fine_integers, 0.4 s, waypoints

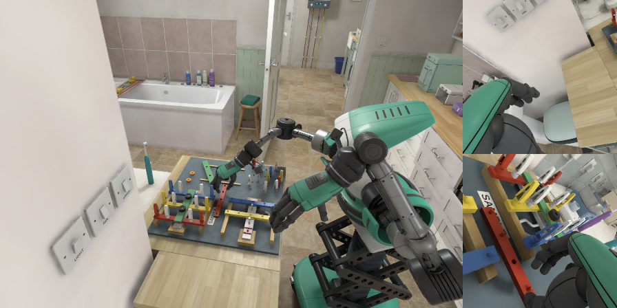R 617 -161 51, 18 -10 -98, 94 30 14, 32, tips 15 23 124, 24 70 126, 7 70 125, -10 40 66, -21 39 60. L 472 346 365, 0 0 -100, -100 0 0, 96, tips 15 12 123, 21 -106 124, 4 -106 125, -13 -107 122, -28 -104 102. Base. Camera 671 795 831, -8 -84 -53, -100 9 1
61677,-16140,5109,17451,23624,369,3194,1531,2303,12413,2404,6966,12580,662,7029,12518,-975,4045,6588,-2104,3885,5961,47198,34642,36494,-22204,22209,-56,9600,1507,1200,12308,2109,-10566,12423,398,-10620,12530,-1253,-10689,12154,-2815,-10439,10221,0,0,0

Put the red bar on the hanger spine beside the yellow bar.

61990,-15588,5291,23484,20132,123,3279,1509,2257,12404,2402,6973,12579,660,7034,12515,-981,4008,6518,-2079,3878,5965,47207,34633,36492,-22203,22213,-58,9600,1507,1200,12309,2109,-10566,12423,398,-10620,12529,-1253,-10689,12154,-2815,-10439,10221,0,-1,-1
